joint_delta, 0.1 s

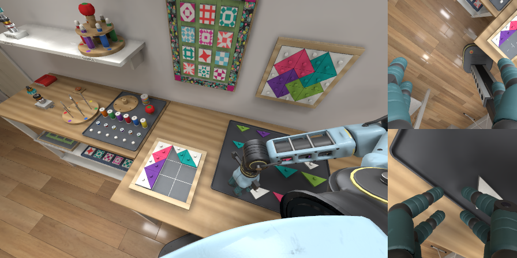R joints 58 81 -104 137 -124 67 -29, 237 -268 71, -10 0 -100, 4 -100 -1, 22, tips 18 -19 131, 19 19 132, -19 18 131, -19 -18 131. L joints 149 46 -131 64 -58 112 -80, 472 391 553, 0 0 -100, 0 -100 0, 112, tips 19 66 131, 19 -66 131, -19 -66 131, -19 66 131. Torso joints 813. Base. Head -21 52. Camera 123 -27 686, 57 -22 -79, -36 -93 0

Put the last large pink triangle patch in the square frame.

R463656475529475424421499t500499500i500500500m500499500r500500500 L500500500500500500500500 B500500500
